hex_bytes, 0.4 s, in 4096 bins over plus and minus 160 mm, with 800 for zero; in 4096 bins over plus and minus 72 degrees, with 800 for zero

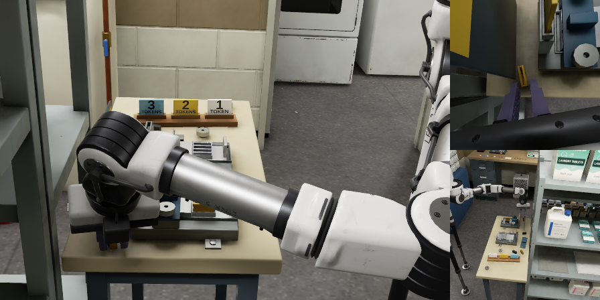R -134 490 691, -11 88 46, 97 0 24, 18. Base. Camera 511, 2 44 90, 100 -5 0

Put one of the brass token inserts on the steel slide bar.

81E8007CA800800800FFF800800800
